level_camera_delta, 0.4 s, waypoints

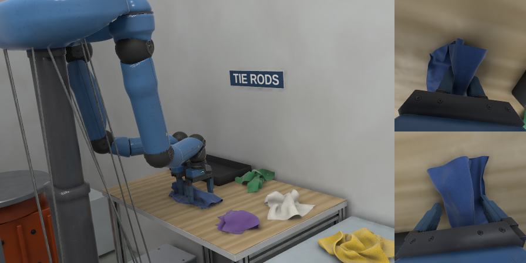R -47 663 1778, 0 100 0, -79 0 -61, 92. L -114 667 1869, 0 100 0, 80 0 61, 31. Base. Camera 1544, -2 22 98, 100 9 0

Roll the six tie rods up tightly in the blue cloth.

R500504500500500500495 L500501500500500500497
